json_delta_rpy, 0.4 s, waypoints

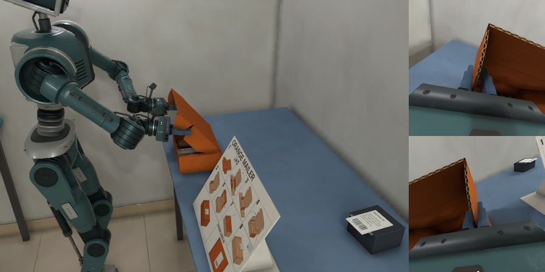R 498 -111 964, 98 -11 -17, -13 -98 -11, 5. L 501 130 964, 98 9 -18, 11 -99 10, 19. Base. Camera 357 -1434 1649, 14 87 -47, 99 -17 -2

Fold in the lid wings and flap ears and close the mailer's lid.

{"right": {"position": {"x": 0.0, "y": 0.1, "z": -2.0}, "rotation": {"roll": -0.7, "pitch": 0.2, "yaw": -0.5}, "grip": 0.00}, "left": {"position": {"x": -14.8, "y": -1.2, "z": 4.1}, "rotation": {"roll": 0.0, "pitch": 1.1, "yaw": 0.4}}, "base": {"forward": 0.2, "left": 0.1, "turn_left": 0.0}}
